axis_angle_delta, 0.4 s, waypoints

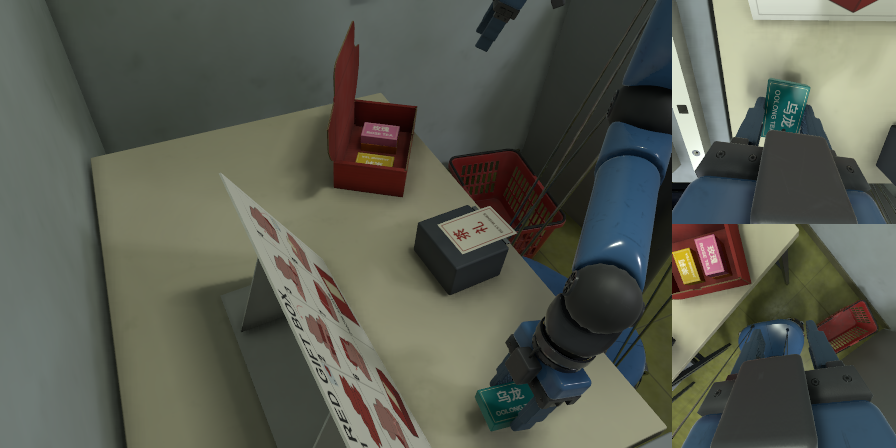R 289 -200 1008, 34 0 -94, 0 -100 0, 61. L 209 555 857, 20 10 -97, 44 -90 0, 51. Base. Camera 378 922 1537, 14 -68 -72, -98 -21 0

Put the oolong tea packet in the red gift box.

right position: 0.0 -0.1 0.0; rotation: 0.96 0.20 0.18 0.1
left position: 8.8 -9.4 5.7; rotation: -0.11 0.02 -0.99 5.6; gripper: 4.9
base: 0.0 0.0 0.0
